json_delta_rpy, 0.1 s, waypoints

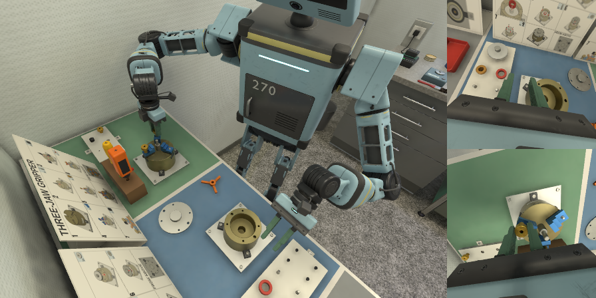R 369 -359 136, 0 0 -100, 23 97 0, 24. L 522 206 151, 74 -21 -64, -27 -96 0, 32. Base. Camera 814 197 771, -60 -33 -73, -53 84 5

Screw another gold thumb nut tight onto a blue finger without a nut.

{"right": {"position": {"x": 0.0, "y": 0.7, "z": 0.5}, "rotation": {"roll": 0.4, "pitch": 0.6, "yaw": -28.4}, "grip": 0.00}, "left": {"position": {"x": -0.3, "y": -0.5, "z": 1.1}}, "base": {"forward": -0.2, "left": -0.3, "turn_left": 0.0}}
